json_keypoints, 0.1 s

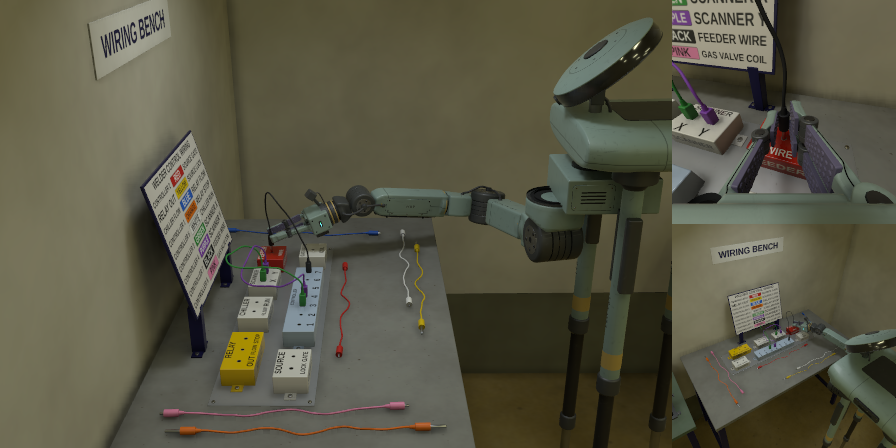R 908 -208 91, 92 25 -30, 26 -96 1, 14. Base. Camera 634 1673 877, 6 -93 -37, -100 -5 -3
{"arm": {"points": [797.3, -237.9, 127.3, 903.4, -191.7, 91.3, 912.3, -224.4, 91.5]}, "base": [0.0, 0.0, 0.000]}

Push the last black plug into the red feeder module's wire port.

{"arm": {"points": [797.3, -237.8, 122.2, 905.2, -198.4, 86.3, 910.5, -217.7, 86.5]}, "base": [0.2, -0.1, 0.000]}
